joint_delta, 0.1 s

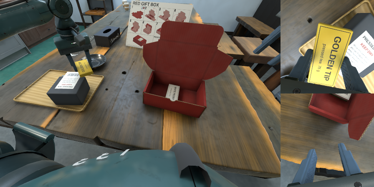R joints 103 44 -75 81 -72 105 -80, 501 -216 250, 1 27 -96, 83 54 16, 40. L joints 109 71 -98 100 98 -99 78, 431 389 132, -1 0 -100, -75 66 1, 51. Torso joints 244. Base. Head 18 47. Camera 105 25 412, 65 21 -73, 31 -95 0

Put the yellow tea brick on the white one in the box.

R501500500499501501500500 L493421498514518524480489
